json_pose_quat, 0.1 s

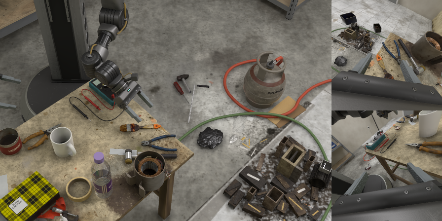R 398 -113 75, -9 91 -41, 98 2 -18, 110. L 491 410 94, 41 68 -61, 87 -49 5, 80. Camera 1530 436 1398, -63 4 -78, 1 100 4
{"right": {"position": [0.398, -0.113, 0.075], "rotation": [0.436, -0.622, -0.564, -0.324], "gripper": 0.110}, "left": {"position": [0.491, 0.410, 0.094], "rotation": [0.207, -0.767, -0.463, -0.393], "gripper": 0.080}}

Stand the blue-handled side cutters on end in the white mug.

{"right": {"rotation": [0.437, -0.621, -0.564, -0.324]}, "left": {"position": [0.529, 0.394, 0.083], "rotation": [0.239, -0.739, -0.523, -0.352], "gripper": 0.078}}
